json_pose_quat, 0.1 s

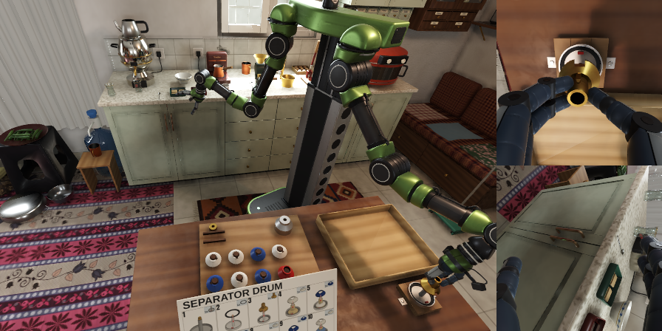R 445 -647 152, 50 -60 -62, 40 -47 79, 126, tips 0 -75 146, 12 74 147, -12 74 147. L 145 828 137, -4 0 -100, 92 -39 -4, 14, tips 0 17 145, 12 -15 146, -12 -15 146. Base. Camera 904 835 902, -42 -65 -64, -86 51 6
{"right": {"position": [0.445, -0.647, 0.152], "rotation": [0.412, 0.844, 0.310, 0.147], "gripper": 0.126, "thumb": [0.000, -0.075, 0.146], "index": [0.012, 0.074, 0.147], "middle": [-0.012, 0.074, 0.147]}, "left": {"position": [0.145, 0.828, 0.137], "rotation": [0.012, -0.833, -0.553, 0.017], "gripper": 0.014, "thumb": [0.000, 0.017, 0.145], "index": [0.012, -0.015, 0.146], "middle": [-0.012, -0.015, 0.146]}, "base": [0.000, 0.000, 0.000]}

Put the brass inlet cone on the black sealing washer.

{"right": {"rotation": [0.411, 0.844, 0.310, 0.148]}, "left": {"position": [0.145, 0.828, 0.131], "rotation": [0.013, -0.833, -0.553, 0.017], "gripper": 0.000, "thumb": [0.000, 0.009, 0.142], "index": [0.012, -0.007, 0.143], "middle": [-0.012, -0.008, 0.143]}}
